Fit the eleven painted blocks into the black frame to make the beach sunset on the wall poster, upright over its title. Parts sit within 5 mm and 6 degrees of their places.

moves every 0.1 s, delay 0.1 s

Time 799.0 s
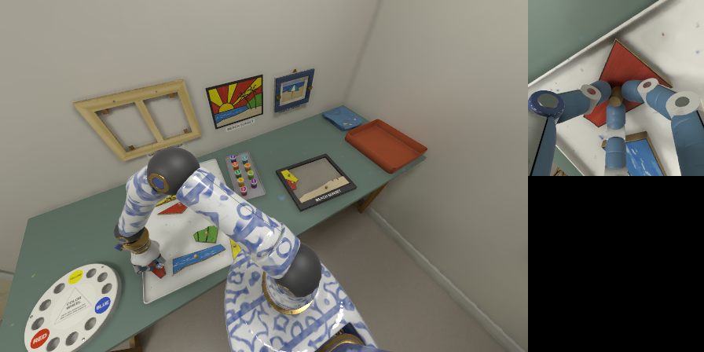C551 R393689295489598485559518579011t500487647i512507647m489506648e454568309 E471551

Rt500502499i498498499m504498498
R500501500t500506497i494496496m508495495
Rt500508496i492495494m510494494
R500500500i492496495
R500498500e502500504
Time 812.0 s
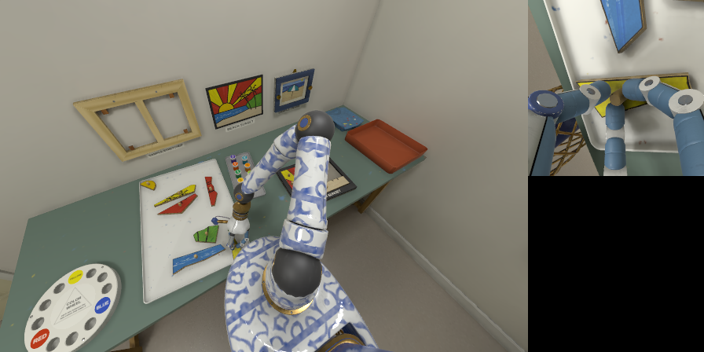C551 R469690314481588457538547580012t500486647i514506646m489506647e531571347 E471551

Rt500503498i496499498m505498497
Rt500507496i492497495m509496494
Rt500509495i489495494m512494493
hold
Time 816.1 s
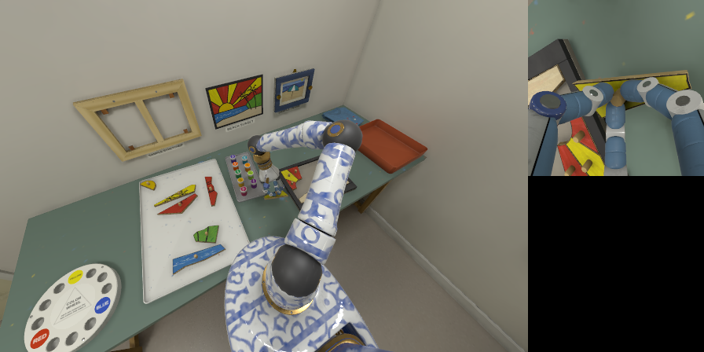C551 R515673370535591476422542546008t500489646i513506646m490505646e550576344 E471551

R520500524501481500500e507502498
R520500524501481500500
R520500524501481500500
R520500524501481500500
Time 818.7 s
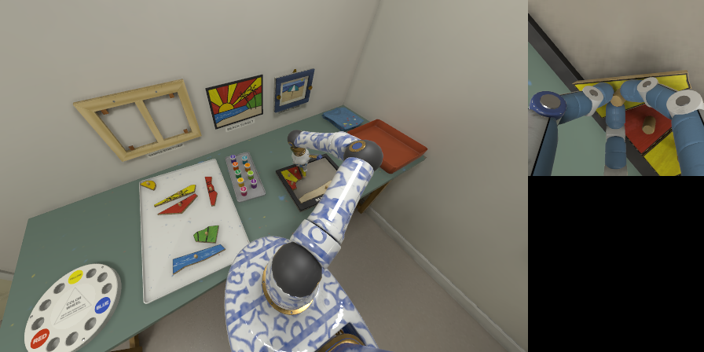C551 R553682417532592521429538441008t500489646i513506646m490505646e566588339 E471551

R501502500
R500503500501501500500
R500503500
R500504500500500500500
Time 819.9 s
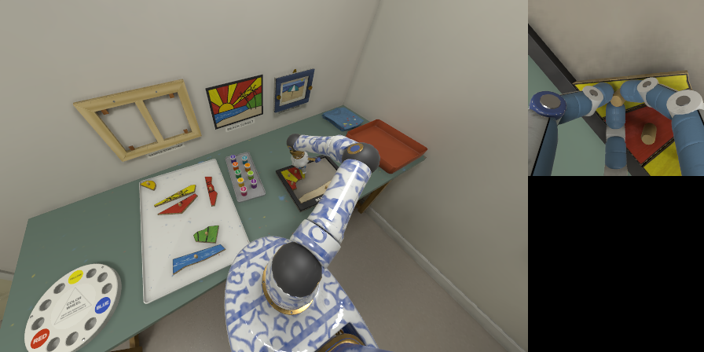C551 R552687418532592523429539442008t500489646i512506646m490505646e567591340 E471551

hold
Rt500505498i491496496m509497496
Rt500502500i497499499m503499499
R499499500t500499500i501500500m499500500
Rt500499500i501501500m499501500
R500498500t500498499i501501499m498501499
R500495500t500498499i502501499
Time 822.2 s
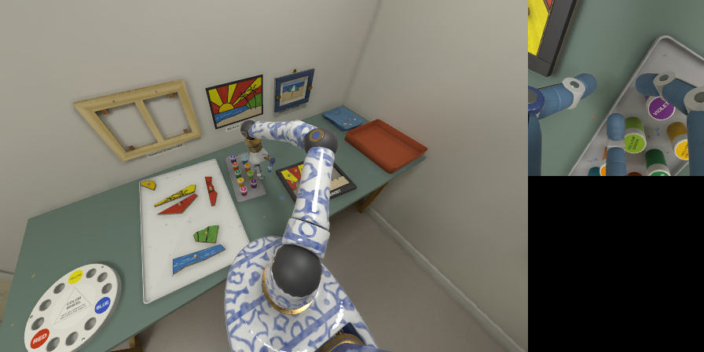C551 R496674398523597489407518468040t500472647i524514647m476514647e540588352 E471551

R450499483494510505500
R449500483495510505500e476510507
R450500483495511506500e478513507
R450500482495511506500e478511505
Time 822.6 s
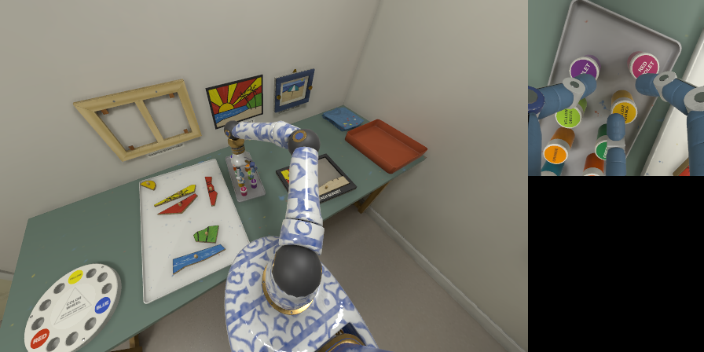C551 R473674390514597478402510482040t500472647i524514647m476514647e529591356 E471551

R450500482496510506500e477509504
R450500482496510506500e478509503
R450499483496510507500e477509503
R450500483496510507500e478508501
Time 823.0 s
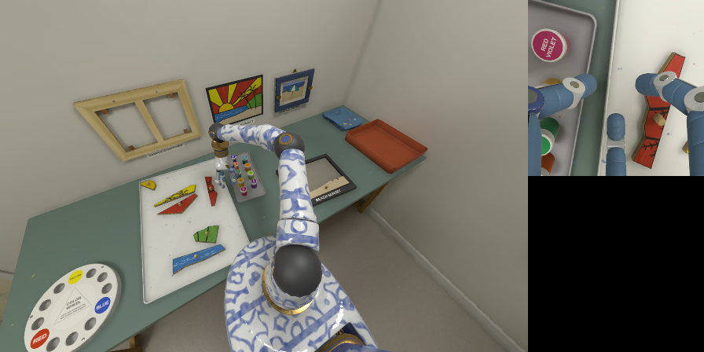C551 R451674382502596471400501497040t500472647i524514647m476514647e519596358 E471551

R451500482496510507500e480507500
R450499482497511507500e479507500
R450499483497511507500e480509499
R450500483497510507500e479509498
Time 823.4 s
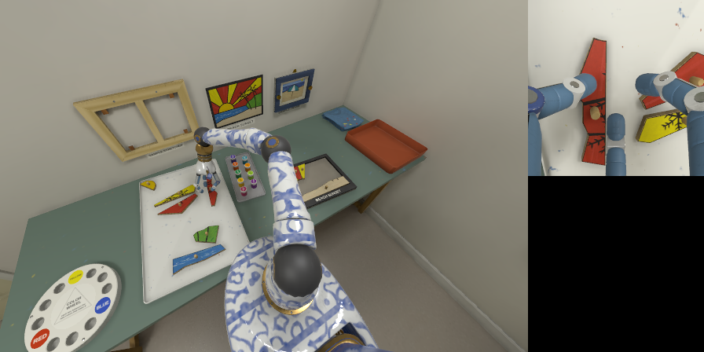C551 R429674374488594467401492513040t500472647i524514647m476514647e508599358 E471551

R451500482498510507500e479508498
R452501483498510507500
R456503485498509507500
R463508487499508506500
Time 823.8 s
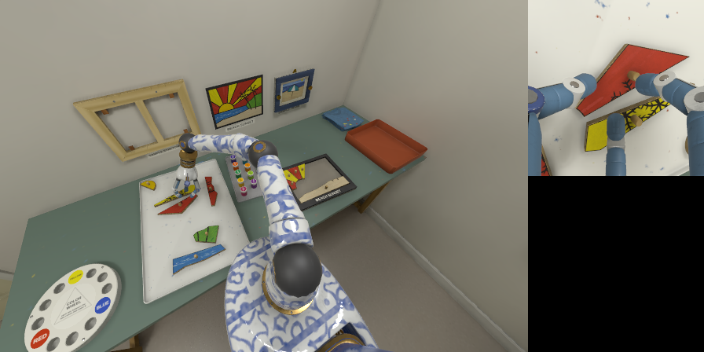C551 R407674366474590466405483528040t500472647i524514647m476514647e498603357 E471551

R476515491500506504500
R488521496
R496518499500501502500
R500511500
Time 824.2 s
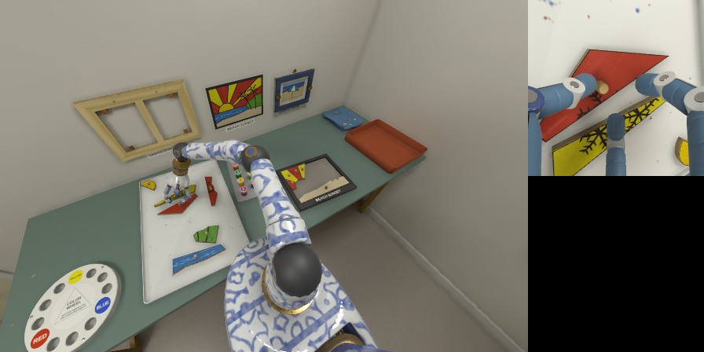C551 R397681363468589467408479534040t500472647i524514647m476514647e492607355 E471551

R501504501
hold
hold
hold
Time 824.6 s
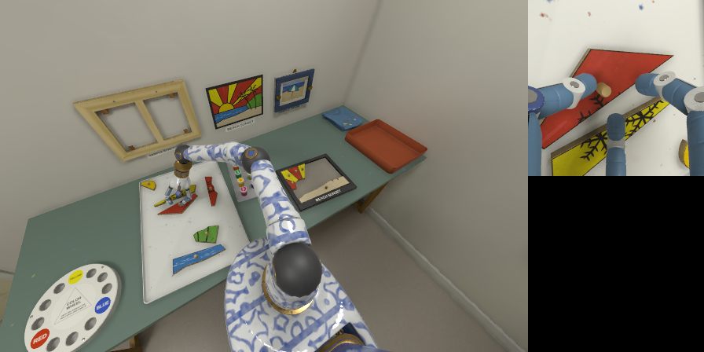C551 R397683363467588467409478534040t500472647i524514647m476514647e492609355 E471551

R500503499t500503500i498498500m502499500
R500506499t500505500i496497500m504498500
R500510499t500505500
R500512499t500505500i495498500m504498500
R500511500t500505500i495498500m504497500e499509500
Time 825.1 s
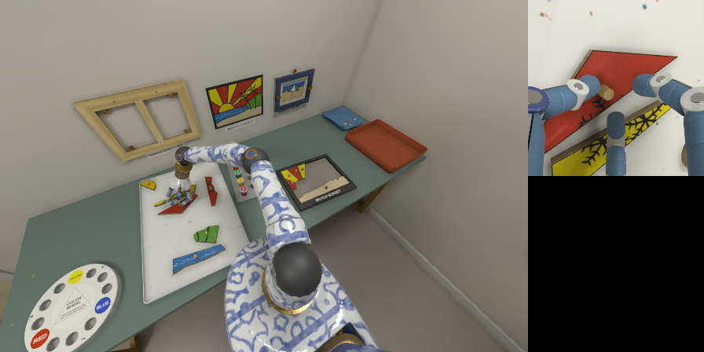C551 R397686363467588467409478534033t500476647i521512647m479512647e492610355 E471551

R501508500t500505500i495498500m504497500
R501504500t500505500i496497500m504497500
R500502500t500505500i496497500m504498500
Rt500505500i496497500m504498500
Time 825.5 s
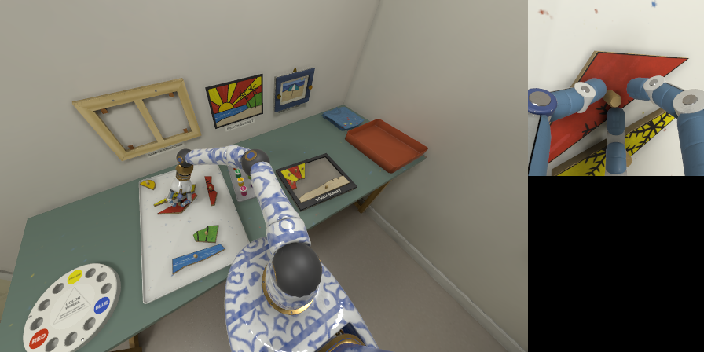C551 R397688363467588467409478534021t500482647i516510647m483510646e492611355 E471551

R500502500500499499500t500505500i495497500m504498500
Rt500505500i495497500m504498500
Rt500499500i495497500m504497500
Ri495497500m499499500
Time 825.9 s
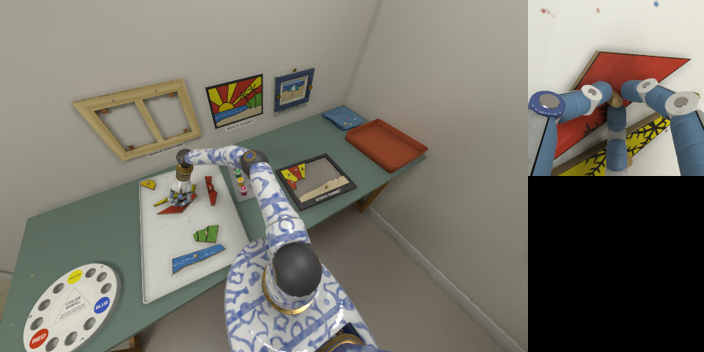C551 R397689363468589467408479534011t500488647i512506647m488508647e491612355 E471551

Rt500504498i495498497m503497498
Rt500508497i492496495m507495496
Rt500511496i489494492m511493494
R500499500
R500495500
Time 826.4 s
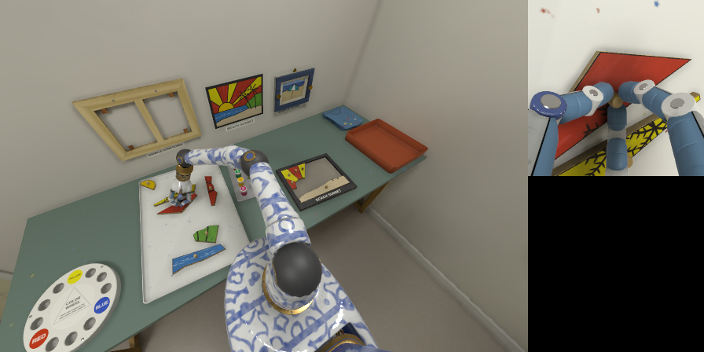C551 R397689363468589467408479534008t500489646i510506647m489508646e491612355 E471551

R500487499
R500479499
R500474500
R500473500t500506497i494496496m507494496e505487500
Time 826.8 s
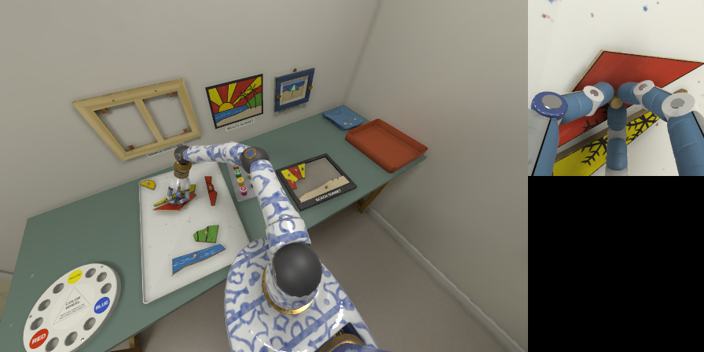C551 R397682363468589467408479534008t500489647i509505646m489508646e492608355 E471551

R500478500e504491500
R500487500i493495496
R500494500500500500500t500508496i492495495m509493495
Ri491494495m510492494
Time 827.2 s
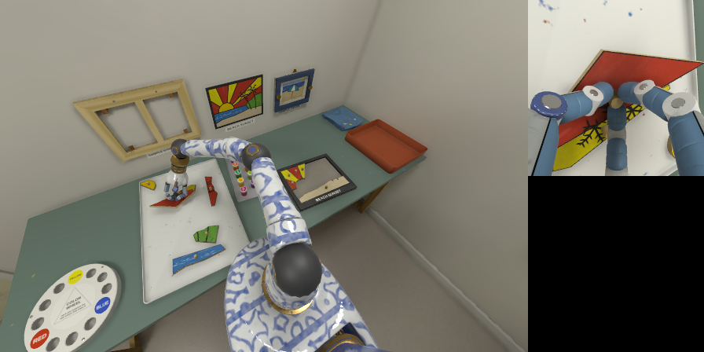C551 R397675363468589467408479534008t500488647i510505646m488508646e493605355 E471551

R500499500t500509495i490494494
hold
hold
R503499501500501501500
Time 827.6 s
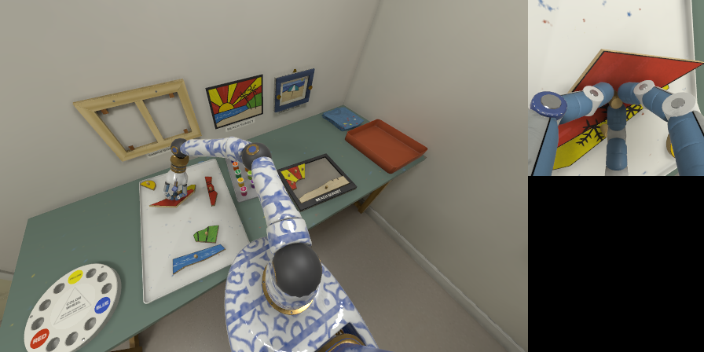C551 R397675363468589467408479534008t500489646i509505646m489508646e493604355 E471551

R506498502501503501500
R515494505503507502500
R524492508504511503500
R533490510505514504500t500507497i493495496m509493495
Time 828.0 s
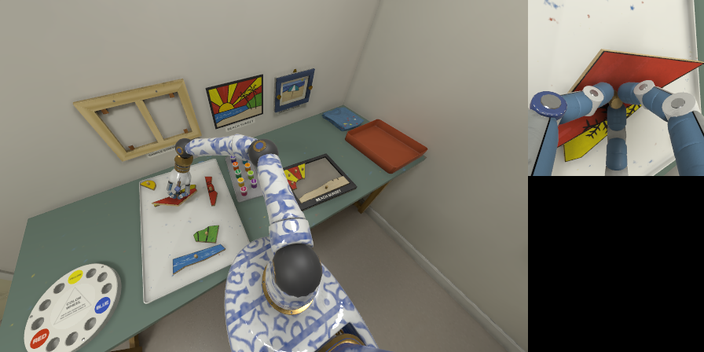C551 R402674364463589473412476540008t500489646i509505646m488508646e499601356 E471551

R537490511505517504500t500506497i494496497m507494496e550474500
R538491511504518505500
R537492511504517506500
R538493511504517505500
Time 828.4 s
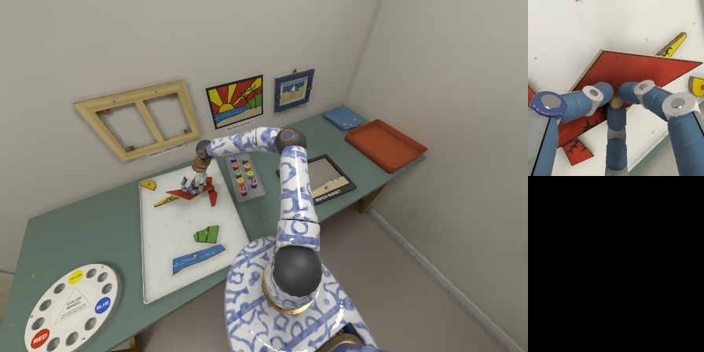C551 R417670370452587490427466559008t500488646i510506646m488507646e519590356 E471551

R538494512503517505500
R537495512502517506500e530473482
R537495511502517506500e524471480
R537495511501516505500
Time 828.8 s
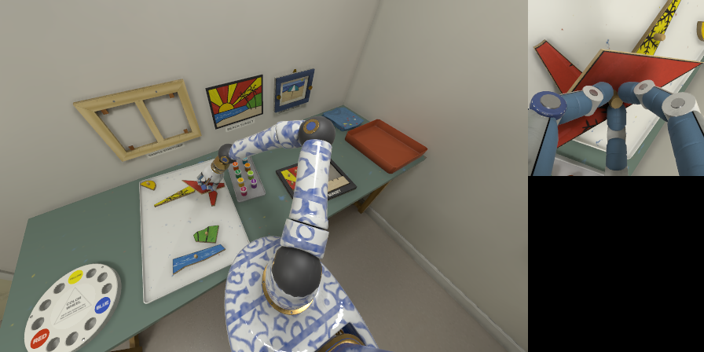C551 R434667375444583508448457574008t500488646i510505646m488507646e534576349 E471551

R537496511501516505500
R537497512500517506500
R537497511500517506500
R537497512499517505500t500508496i493494495m509493494
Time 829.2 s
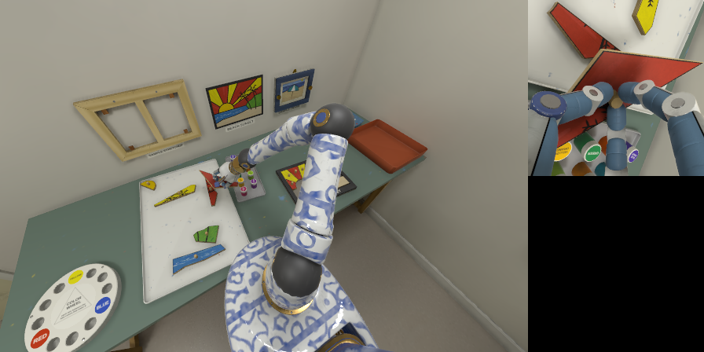C551 R450666381441577524472453584008t500488646i510505646m488507646e538562340 E471551

R536496513499517505500t499509496i492494495m510492494
R537497513499517505500i491493495
R537497513498517505500t499507497i495496497m507494496
R537498512497517505500
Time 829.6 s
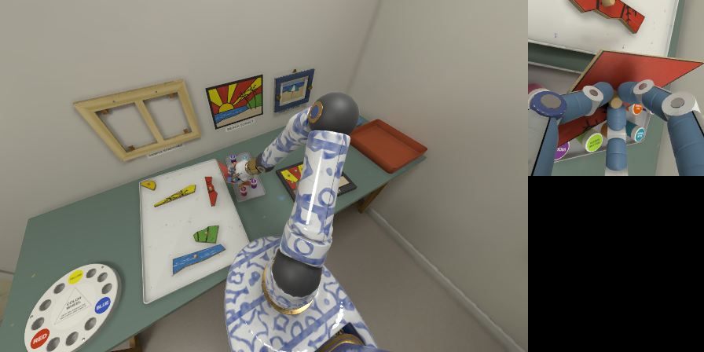C551 R466664387443573538498453588008t500488646i510505646m489507646e534552331 E471551

R537499513497516505500
R536499513496516504500e511498493
R537500512495516504500
R536500512495517504500
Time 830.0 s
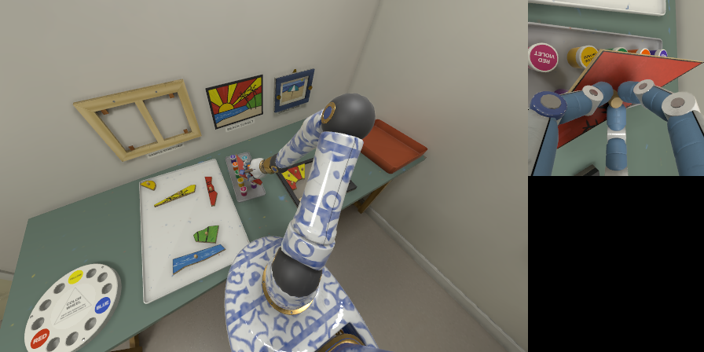C551 R482664393448572547523459588008t500488647i510505646m489507646e539550328 E471551

R536501513495517504500
R536501513494516503500
R536501513494516502500
R537502513494517502500
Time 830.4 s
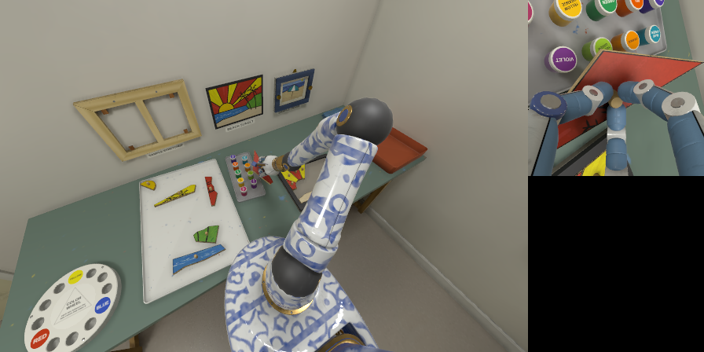C551 R499664398457573553547468582008t500488647i510505646m489507646e547551325 E471551

R536503513493517502500
R536502513493517502500
R537502513493516501500
R536504513492516500500
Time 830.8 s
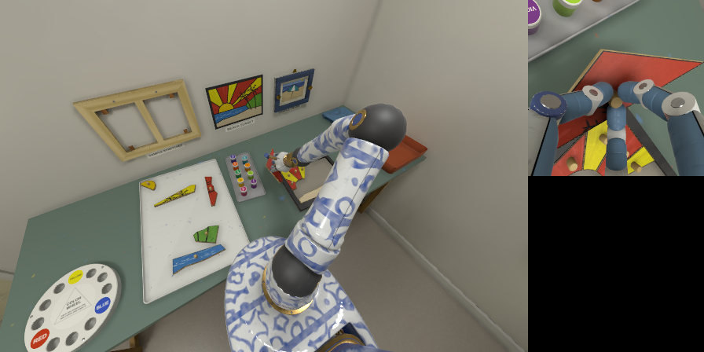C551 R515666404468578554567478571008t500488647i510505646m489507646e553553323 E471551

R536504513492517500500
R536504513492517499500
R536505513492517499500t499509496i493495496m508492495
R536505514492518499500t499510495i492495495m509492494
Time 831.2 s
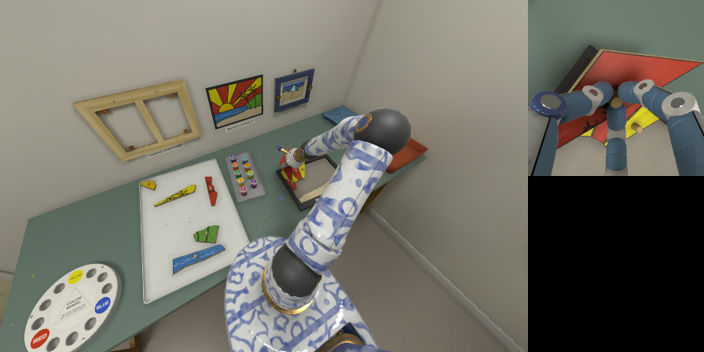C551 R531668410482584551583486554008t500488647i510505646m489507646e557556324 E471551

R536505514492518498500t499510495i491494495m510491494e498507510
R535505513492517497500t499510495e497509511
R537506513492517497500t499509495e494510514
R535507514492517497500t499509495e493512516
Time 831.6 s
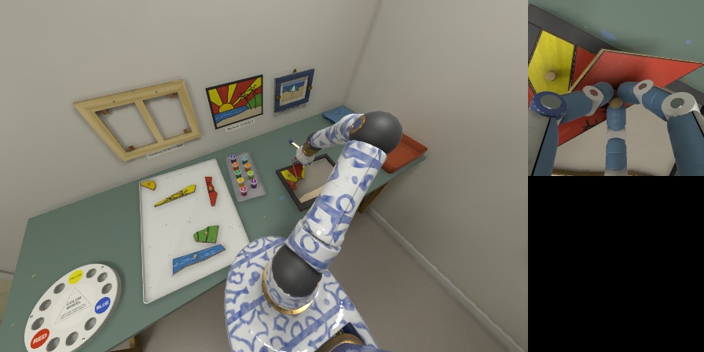C551 R547670415496590543594489531008t500489646i509505646m488507646e557559327 E471551

R535507514493517496500e493514518
R532511512493516496500
R526515510495513496500
R517518507497509497500
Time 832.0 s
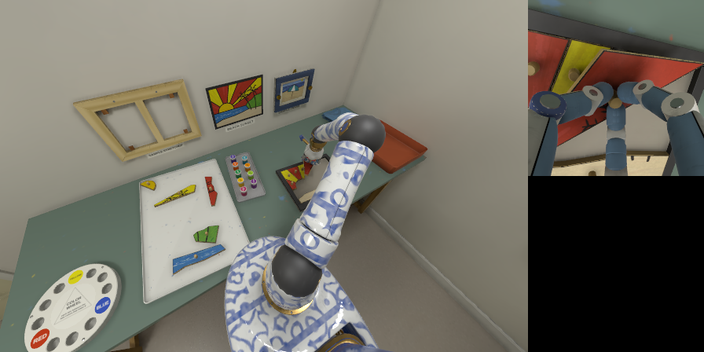C551 R562675421509594532599487509008t500488646i509505646m488507646e555566335 E471551

R508517504499504498500
R503512501t499508496i494496497m509493495
R500507500500500499500i496497497m508493495
Rt499507497i496497498m507494496
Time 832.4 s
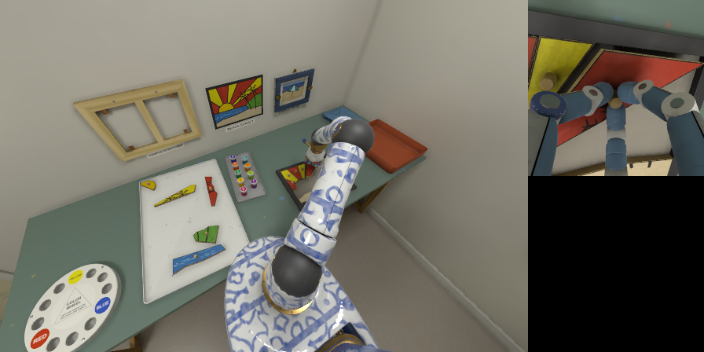C551 R566681422513595529599485503008t500488646i510505646m488507646e554572340 E471551

Rt499508497
Rt499508497
hold
R500500500
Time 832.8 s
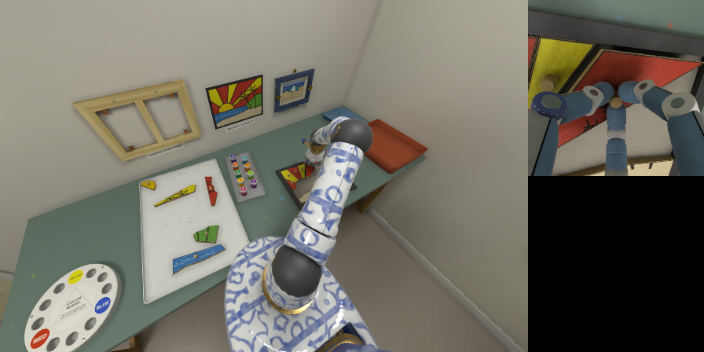C551 R566682422514595529599485503009t500489647i510505647m488507646e553572340 E471551

hold
R500501499500500499500
R500503499
R500504499
R500504500
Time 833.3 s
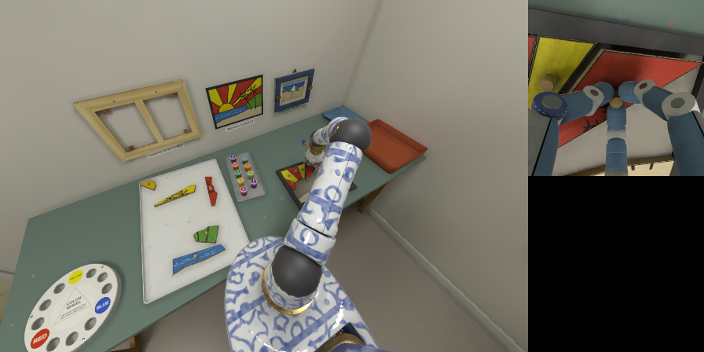C551 R566683422515595529599484503009t500489647i510505647m488507646e552572340 E471551

R500504500
R500504500
R500505500
R499505500
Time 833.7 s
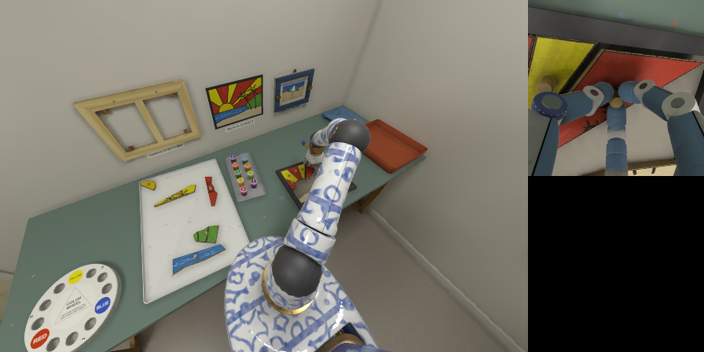C551 R566685422515595529599484503009t500489647i510505647m488507646e552573341 E471551

R498504501
R498504501
R498503501
R499502501
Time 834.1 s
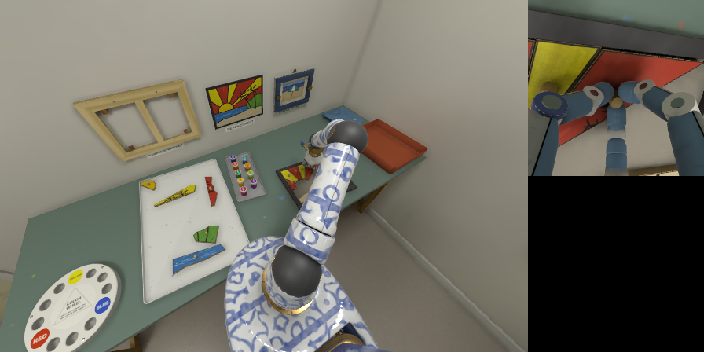C551 R565687422515595529599484503008t500489647i510505647m488507646e552575342 E471551

hold
Rt499507496i495496497m508492495
Rt499508495i493495496m509492494
Rt499509495i492494495m510491493
Rt499509495
Rt499507497i494496497m508493496
R499500500t500502499i498499499m503498499
Rt500499500i501500500m499500500
Rt500499500i501501500m499500500
R500499500t500498500i502501500m498500500
Rt500497500i502501500m498501500
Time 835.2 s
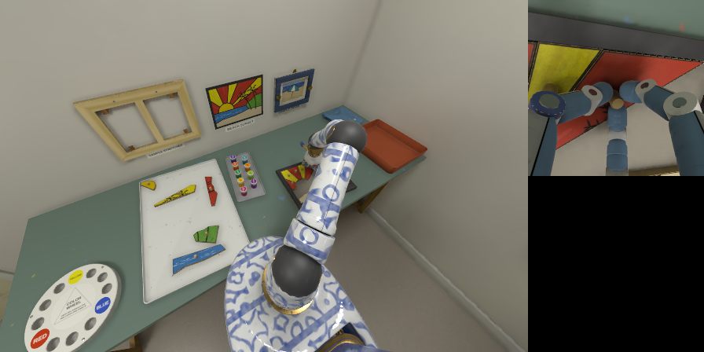C551 R565687422515595529599484503011t500488646i511506647m488509646e551575342 E471551

R500496500t500493500i506503500m495502500
R500484500t500488500i510506500m490505500
R500473500t500487500i511507500m489505500
R497472499m493504500e501485490
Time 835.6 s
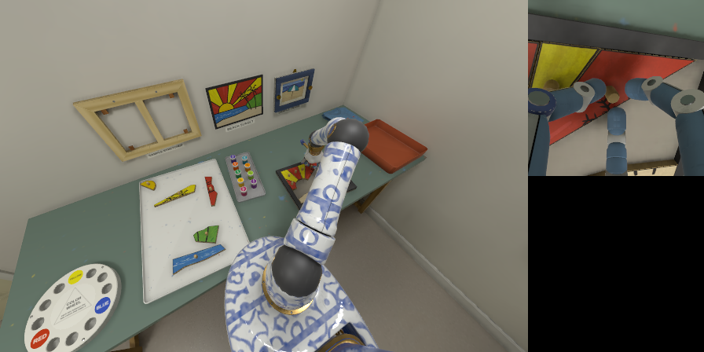C551 R565682422515594529599484503026t500479646i518510647m481511646e551573341 E471551

R490478498500499500500e498486491
R478487495500498499500e489485495
R464495491501497499500m499500500
R454499489501496500500
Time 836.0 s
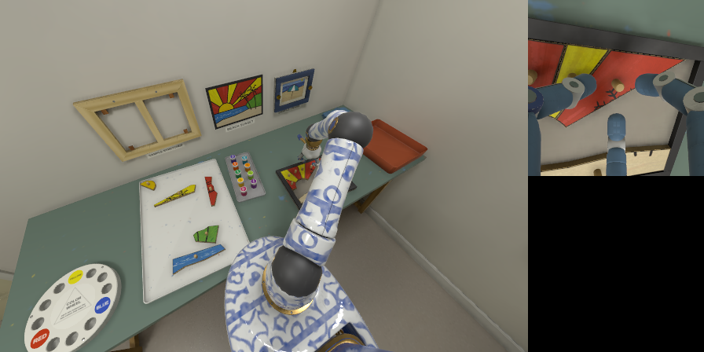C551 R558674421515594530598483505040t500472646i524514647m476514647e549566338 E471551

R449500487501496500500
R447500486501496500500
R446500486501495500500
R446500486501495500500e467490498
